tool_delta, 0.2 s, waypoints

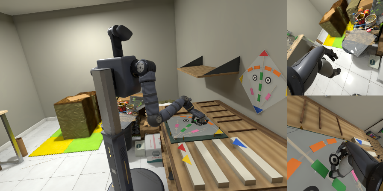R 364 552 982, 2 100 -1, 85 -3 -52, 29, tips 16 16 107, 16 77 108, 6 44 74, -10 40 66, -21 39 59. L -285 364 1611, 0 100 0, 76 0 -65, 33, tips 15 -23 125, 24 -71 126, 6 -71 125, -10 -40 66, -21 -39 59. Base. Camera 1427, -3 27 96, 99 11 0

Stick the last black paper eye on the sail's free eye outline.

R500505500500500500498t500502499i500499500m500500500r500500500l500500500 L500501499500500500501t500500500i500500500m500500500r500500500l500500500 B500500500
